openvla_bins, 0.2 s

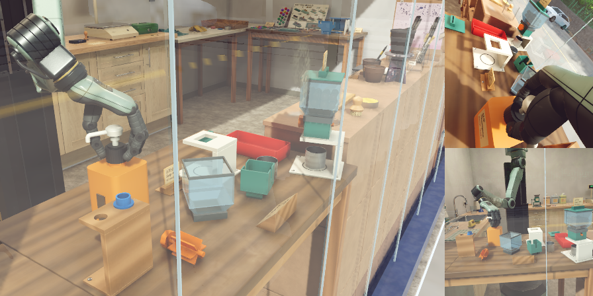R -220 3 897, -1 93 37, 96 -9 26, 35, tips 20 28 148, 27 83 150, 5 81 150, -16 76 146. Camera 490, 1 -93 -37

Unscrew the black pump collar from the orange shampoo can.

128 128 128 128 130 128 47 128 117 130 128 137 130 128 132 130 128 128 128
